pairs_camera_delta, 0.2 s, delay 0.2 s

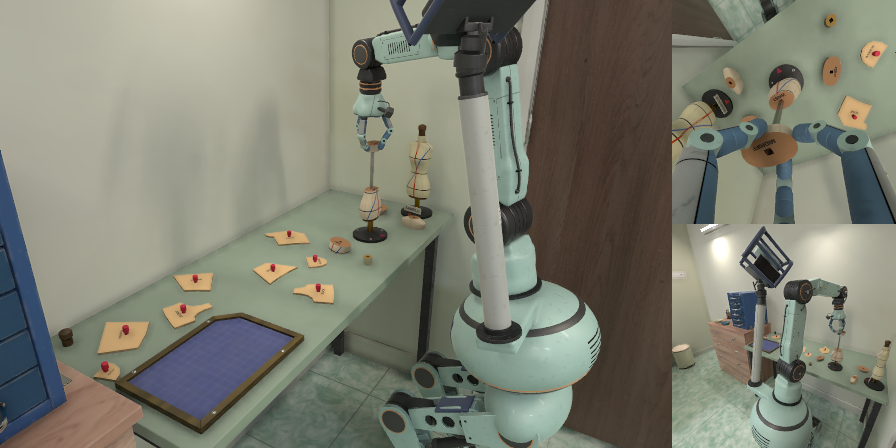R 97 -223 1411, 3 88 48, -100 2 2, 35, tips 0 -28 147, 16 9 143, -26 15 146. Base. Camera 631, 0 -92 -39

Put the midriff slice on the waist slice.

position x=+0 y=+9 z=+4 grip=-15 thumb thumb_x=+0 thumb_y=+9 thumb_z=-3 index index_x=+0 index_y=+0 index_z=+0 middle middle_x=+8 middle_y=-11 middle_z=-4 | base forward=+0 left=+0 turn_left=+0.0
